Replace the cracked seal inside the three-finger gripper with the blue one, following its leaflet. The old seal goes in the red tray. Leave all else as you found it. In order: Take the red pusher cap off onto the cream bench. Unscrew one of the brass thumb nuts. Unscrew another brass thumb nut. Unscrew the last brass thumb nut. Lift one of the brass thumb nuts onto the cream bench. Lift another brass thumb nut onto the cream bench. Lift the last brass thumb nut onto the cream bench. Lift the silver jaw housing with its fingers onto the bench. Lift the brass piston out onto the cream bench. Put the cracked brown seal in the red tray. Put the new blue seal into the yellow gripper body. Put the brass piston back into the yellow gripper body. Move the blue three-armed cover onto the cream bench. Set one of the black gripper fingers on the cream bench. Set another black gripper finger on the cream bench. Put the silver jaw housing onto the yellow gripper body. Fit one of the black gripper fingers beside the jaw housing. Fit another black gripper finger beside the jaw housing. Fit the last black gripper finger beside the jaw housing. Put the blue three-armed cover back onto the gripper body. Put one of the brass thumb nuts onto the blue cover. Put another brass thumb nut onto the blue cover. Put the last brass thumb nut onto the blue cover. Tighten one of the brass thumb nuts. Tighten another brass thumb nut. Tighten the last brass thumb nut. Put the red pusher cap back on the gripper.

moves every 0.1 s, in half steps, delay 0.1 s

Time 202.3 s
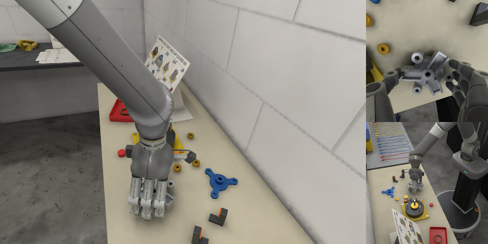C537 R486619333500600499489499401123t500427676i530559678m500573678r470561678e423476318

Ri500494500r500495500
Ri500494500r500495500
Ri500495500r500495500
Ri500495500r500495500
Ri500495500r500495500
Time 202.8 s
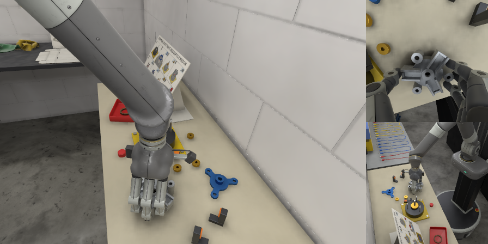C537 R486619333500600499489499401123t500427676i530551678m500573678r470554678e423476318

Ri500495500r500495500
Ri500495500r500495500
Ri500495500r500495500
Ri500501500r500495500
Ri500501500r500495500
Rt500506500i500499500r500499500
